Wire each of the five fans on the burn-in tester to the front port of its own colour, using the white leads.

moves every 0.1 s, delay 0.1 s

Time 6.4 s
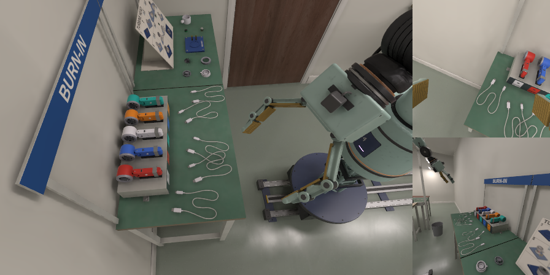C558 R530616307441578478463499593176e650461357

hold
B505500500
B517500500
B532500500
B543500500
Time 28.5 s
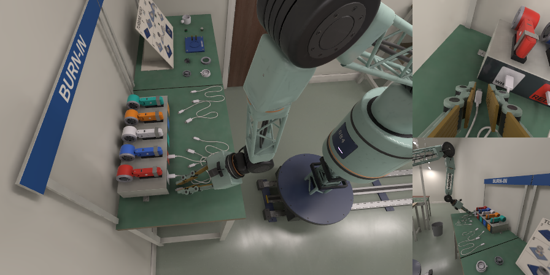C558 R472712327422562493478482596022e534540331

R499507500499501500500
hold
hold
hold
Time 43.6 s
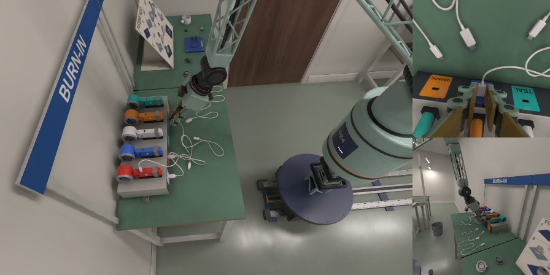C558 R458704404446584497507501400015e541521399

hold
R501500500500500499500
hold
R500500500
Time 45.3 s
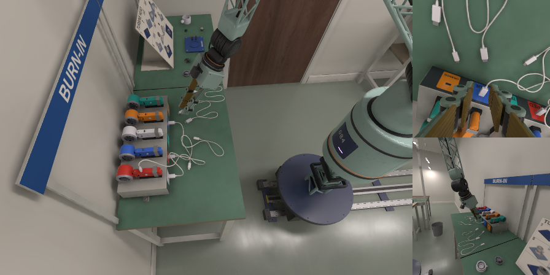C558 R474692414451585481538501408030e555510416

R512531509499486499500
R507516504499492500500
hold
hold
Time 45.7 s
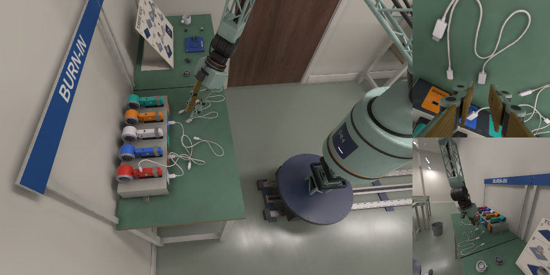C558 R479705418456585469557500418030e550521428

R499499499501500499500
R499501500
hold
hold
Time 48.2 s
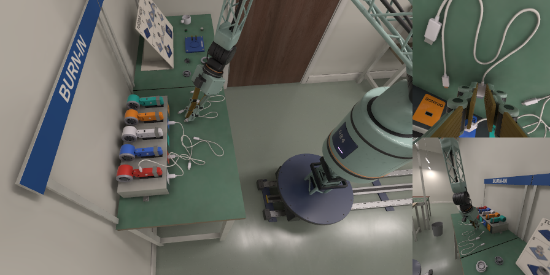C558 R477710417457585471557500418015e546527428

R497465485500510499500
R494468479500512499500
R491480470500514500500
R490491464500514501500
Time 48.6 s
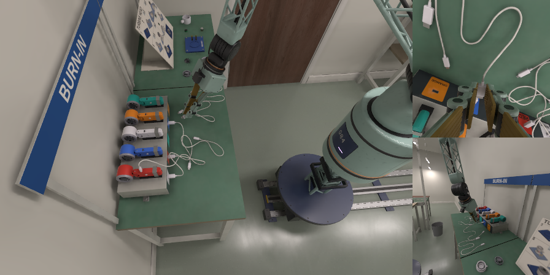C558 R475697409453585478543500410015e551514418

R489498461500514501500
R490500462500513500500
R490508464500513500500
R490515468500513501500
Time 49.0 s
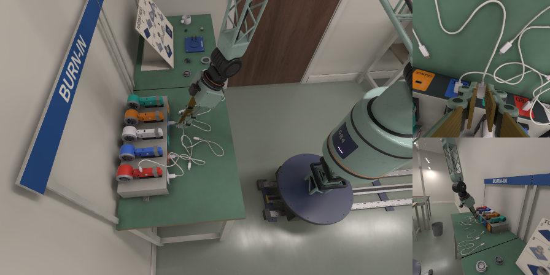C558 R470696393449585488524500403015e549511399

R489518474500511501500
R489516482500509501500
R490512490500506500500
R491506495
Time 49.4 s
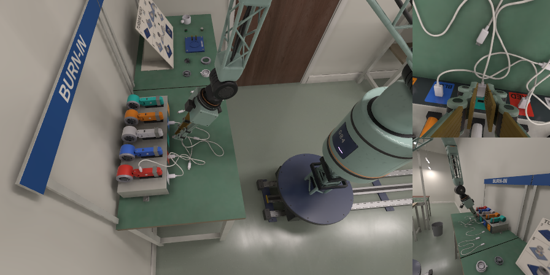C558 R466703383448585495508500400015e542517385

R495500499
hold
hold
hold
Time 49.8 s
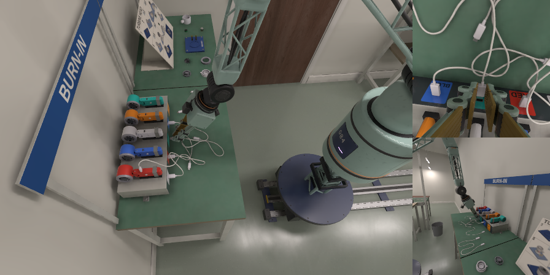C558 R464704382448585496507500400015e541518383

R498500500
R497500500500499499500
R495500500
R493500500
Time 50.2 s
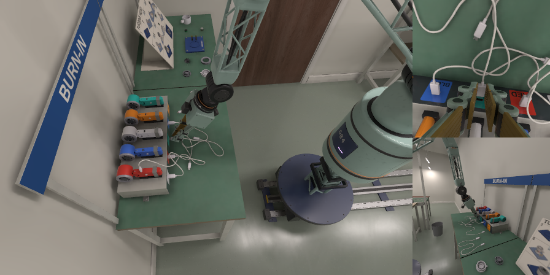C558 R463704382448585496508500400015e541518384

R491500499
R489499499
R488499499
R488499499
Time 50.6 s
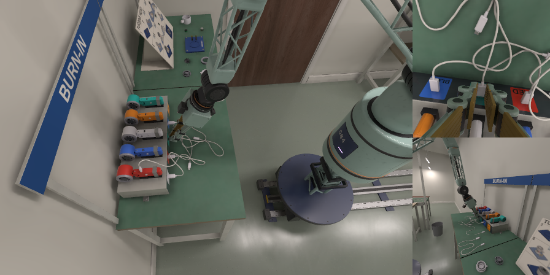C558 R460703382450586496508500400015e541519383

R489499499
hold
hold
hold
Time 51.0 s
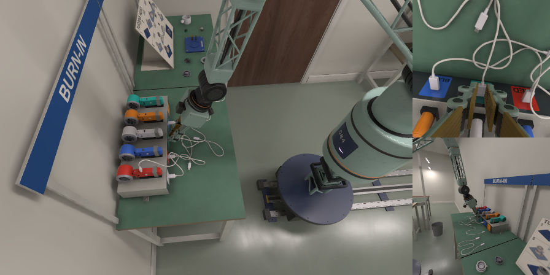C558 R459703382450587496508500400015e541519383

R491499499
R490499499
hold
hold
R495500500
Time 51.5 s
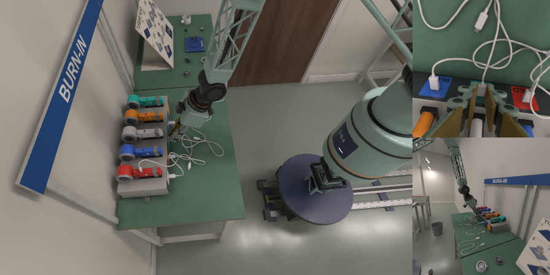C558 R459703382451587496508500400015e541519383

R500501500
R502501500
R502501500500500500515
R501500500
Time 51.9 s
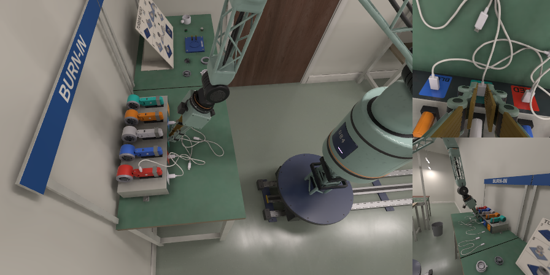C558 R460704382447585496508500400015e540519383

hold
hold
hold
hold
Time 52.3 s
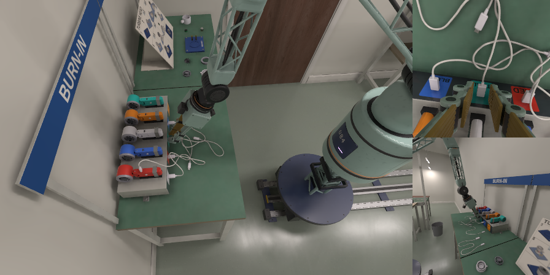C558 R460704382448585496508500400030e540519383

hold
hold
R504494501
R507486502498503500512
R510476507492513501500
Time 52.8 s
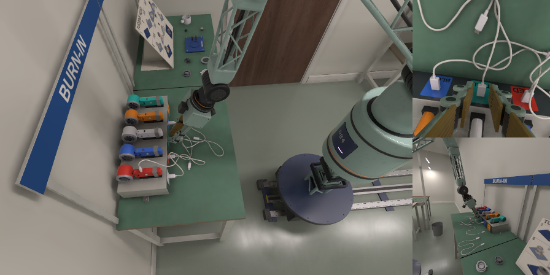C558 R461702382448585496508500400030e541518383

R510471513485523502500
R508474518480529502500
R505482520478531502500
R503489521477531502500
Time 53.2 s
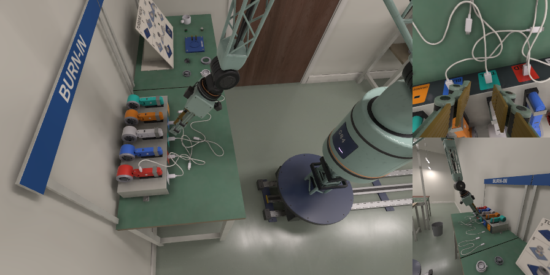C558 R465691388444583495474477406042e548510387

R505493525477531503500
R506496528476531503500
R505500529475531502500
R506500530474531502500
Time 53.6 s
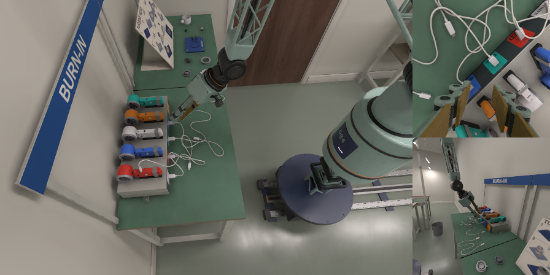C558 R467688399438579494438448441042e551508396

R506500530474531502500
R505500529474530502500
R505501529473529502500
R506501529472529502500
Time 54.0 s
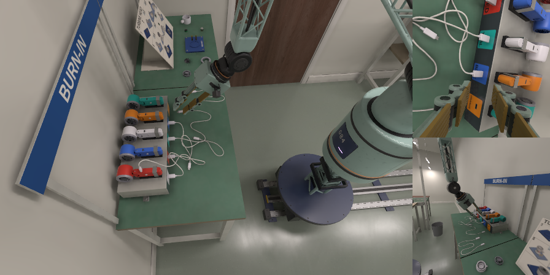C558 R469688412433574494426433498042e552510408

R506506527471529502500
R505512524470529502500
R503518522469530502500
R503523519468530502500
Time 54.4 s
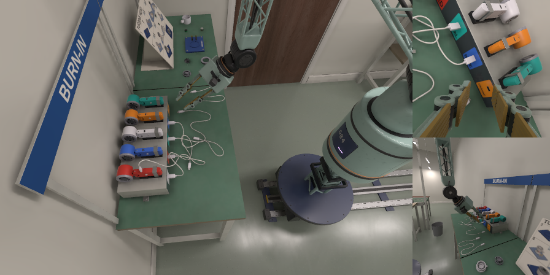C558 R472692423428569492439444556042e552515420

R503526517467529502500
R503525514471524502500
R502519511478518502500
R501511506487511501500
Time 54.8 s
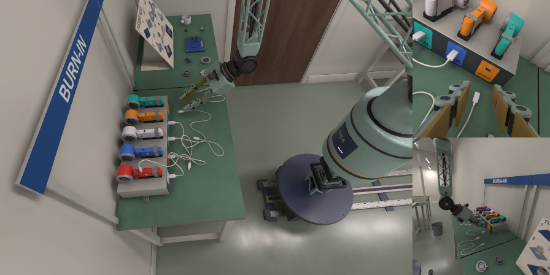C558 R473702430424564491470478593042e546529432

hold
hold
hold
R497504499500500500483
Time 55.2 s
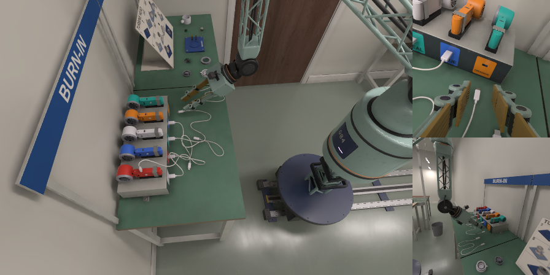C558 R473704431423563491477485596042e545533435

R493509498499501500500
R489515498
R488517497499502500500
R491517498498502500500
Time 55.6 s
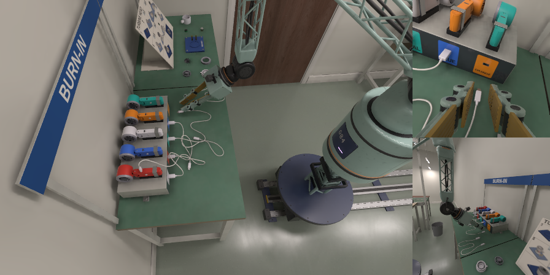C558 R470708430423563491477486596025e542536435

R495514498498502499500
R498510500498502500500
R499507499
R500503500499501500500
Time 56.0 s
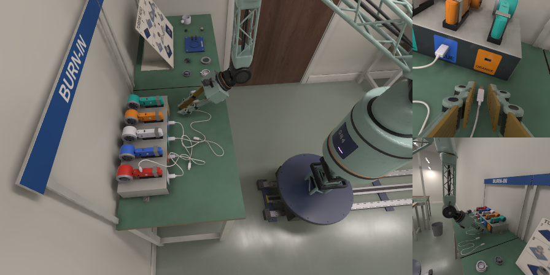C558 R468714429423563491480489597025e539542434

R500501500500501499475
hold
R500501500500500500500
R500501501
